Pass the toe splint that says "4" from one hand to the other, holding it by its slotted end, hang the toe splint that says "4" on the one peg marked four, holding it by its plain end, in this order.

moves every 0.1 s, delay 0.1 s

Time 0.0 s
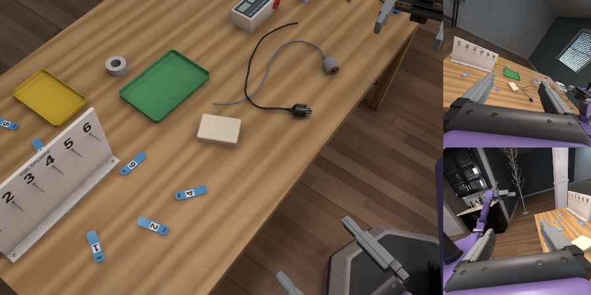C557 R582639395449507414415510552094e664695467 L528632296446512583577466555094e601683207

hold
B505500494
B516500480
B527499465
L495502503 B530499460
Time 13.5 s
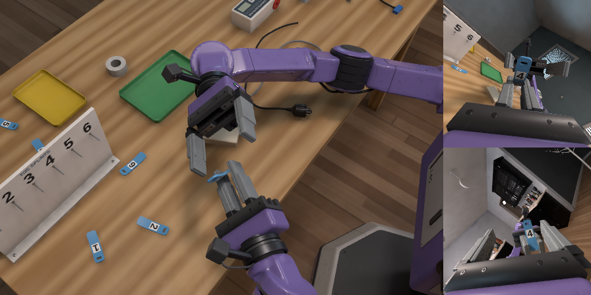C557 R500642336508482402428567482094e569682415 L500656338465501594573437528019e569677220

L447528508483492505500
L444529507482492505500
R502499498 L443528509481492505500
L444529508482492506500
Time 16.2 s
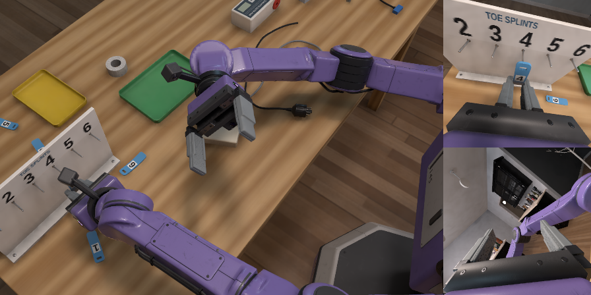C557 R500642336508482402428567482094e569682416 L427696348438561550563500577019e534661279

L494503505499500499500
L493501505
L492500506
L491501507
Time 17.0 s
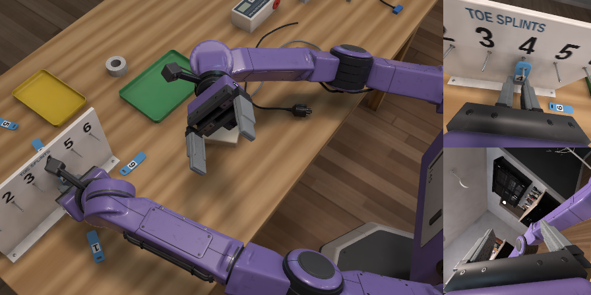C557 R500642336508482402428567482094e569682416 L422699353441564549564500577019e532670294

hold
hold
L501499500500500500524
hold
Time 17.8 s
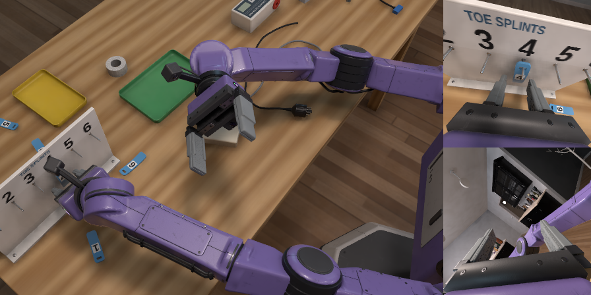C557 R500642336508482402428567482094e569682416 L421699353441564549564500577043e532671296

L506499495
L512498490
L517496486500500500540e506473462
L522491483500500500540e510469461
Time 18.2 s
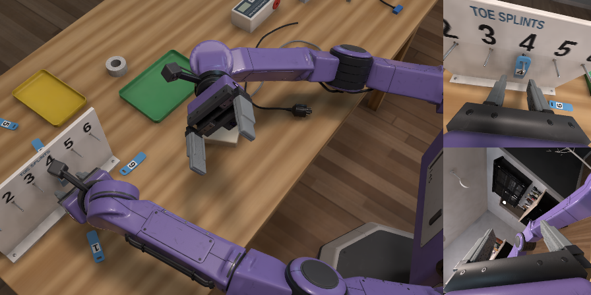C557 R500642336508482402428567482094e569682416 L424699351440564549564500577043e532667289

L525486481500500500540
L526479480500501500512
L525475481
L520478485
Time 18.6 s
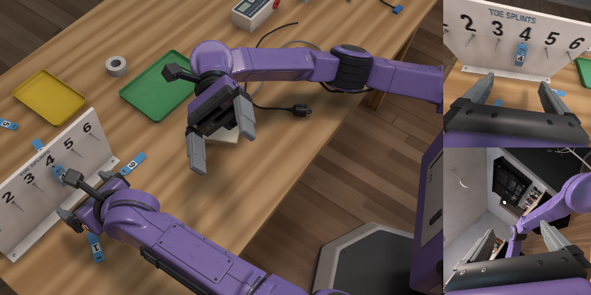C557 R500642336508482402428567482094e569682416 L433693344440563549564501577093e537655274

L514484490
L507492495
hold
hold
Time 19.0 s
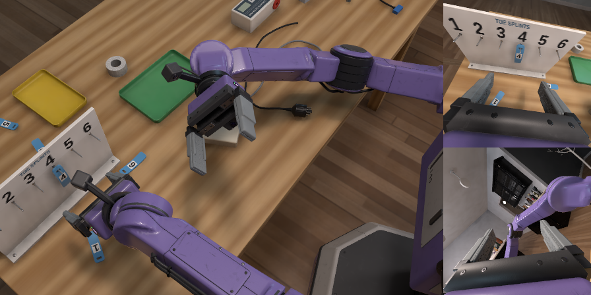C557 R500642336508482402428567482094e569682416 L438687340440563549564501577093e541650268

hold
hold
hold
hold
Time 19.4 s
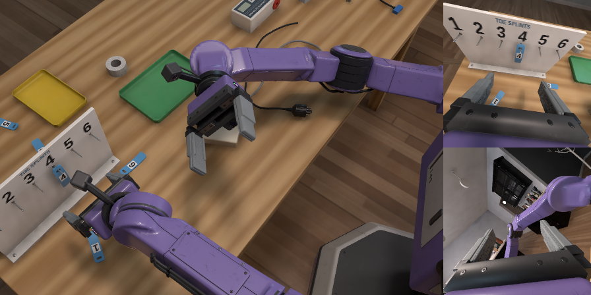C557 R500642336508482402428567482094e569682416 L438687340440563549564501577093e541650267

hold
hold
hold
hold
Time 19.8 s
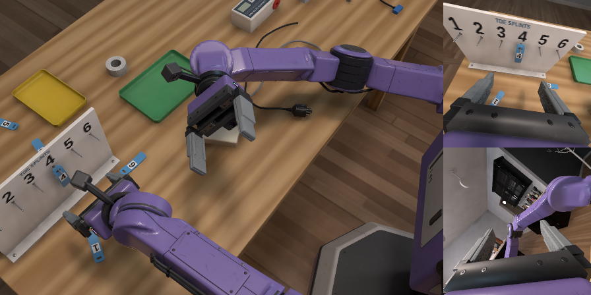C557 R500642336508482402428567482094e569682416 L438688340440563549564501577093e541650268

done
